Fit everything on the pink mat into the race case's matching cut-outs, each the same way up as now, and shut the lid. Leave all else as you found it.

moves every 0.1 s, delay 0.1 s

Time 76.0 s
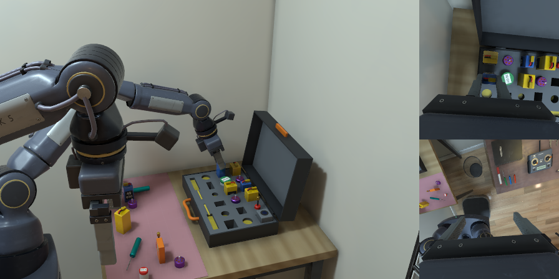C528 R466606375500600500512500401110e393575372 L511696568532594510529500404030e423615534

L499510499
L499508499
L499506499500500500511
L499503499
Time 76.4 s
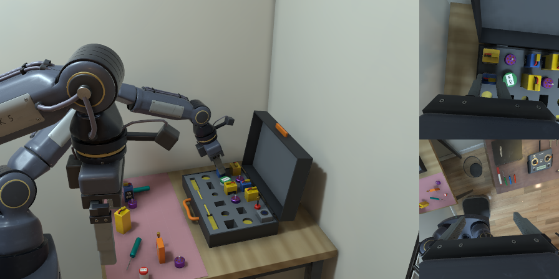C528 R466606375500600500512500401110e393575372 L511701568532594510529500404030e424617534

hold
L499499499
hold
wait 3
L494485499500498500500
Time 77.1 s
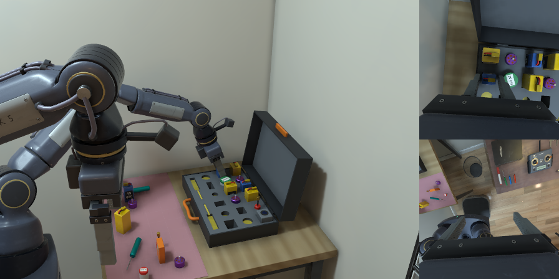C528 R466606375500600500512500401110e393575372 L511702568532594509529500404041e425617534

L486472499500495500500
L467475499500489499500
L448486499500482500510
L438494499500476500500
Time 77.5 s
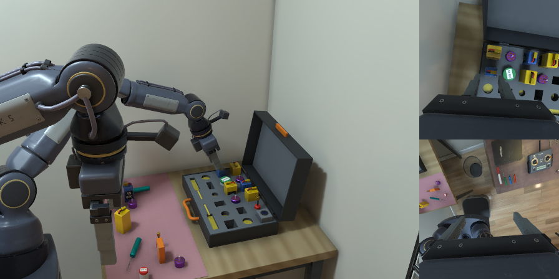C528 R466606375500600500512500401110e393575372 L501694568531594513540500408041e415605531

L437497498500473500500
L436499499500472500500
L436499499500470501500
L435499499500469501500
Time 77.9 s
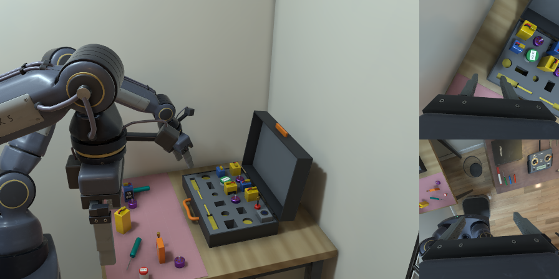C528 R466606374500600500512500401110e393575372 L475693567524594525572500431051e403591522

L435499498500469500500
L434500498500469500500
L436500498500471500500
L437501498500474501500
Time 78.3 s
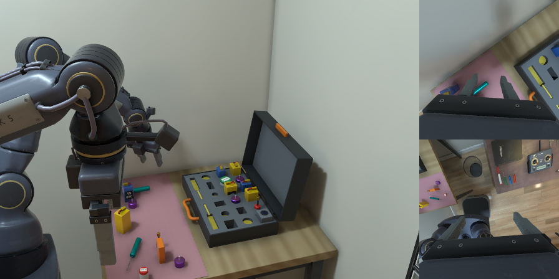C528 R466606374500600500512500401110e393575372 L451693567513594532594499465051e395585516

L439502498500477501500
L453503498500484501500
L469504498500490501500
L483503499500495500500
